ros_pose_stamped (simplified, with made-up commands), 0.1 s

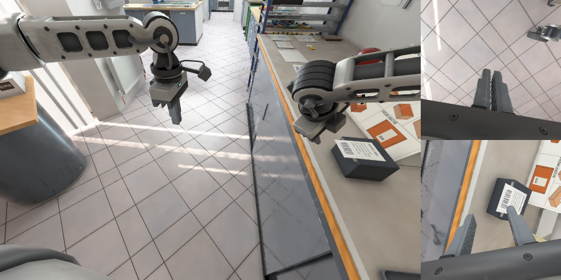R 499 -196 165, 38 -52 -77, 57 -52 63, 46. L 447 203 172, 0 0 -100, -100 0 0, 4. Base. Head 14 46. Camera 118 20 458, 68 17 -72, 25 -97 0
right_pose: {position: {x: 0.4985, y: -0.1962, z: 0.1651}, orientation: {x: 0.869, y: 0.360, z: 0.081, w: 0.330}}
right_gripper: {position: 0.0460}
left_pose: {position: {x: 0.4470, y: 0.2030, z: 0.1719}, orientation: {x: 0.706, y: -0.708, z: 0.001, w: 0.000}}
left_gripper: {position: 0.0040}
base: {forward: 0.0000, left: 0.0000, turn_left: 0.000}
head: {pan: 0.249, tilt: 0.798}

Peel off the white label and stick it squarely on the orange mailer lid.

right_pose: {position: {x: 0.5136, y: -0.2014, z: 0.1644}, orientation: {x: 0.891, y: 0.246, z: 0.061, w: 0.377}}
left_pose: {position: {x: 0.4471, y: 0.2028, z: 0.1720}, orientation: {x: 0.706, y: -0.708, z: 0.001, w: 0.001}}
left_gripper: {position: 0.0070}
base: {forward: -0.0001, left: 0.0000, turn_left: 0.000}
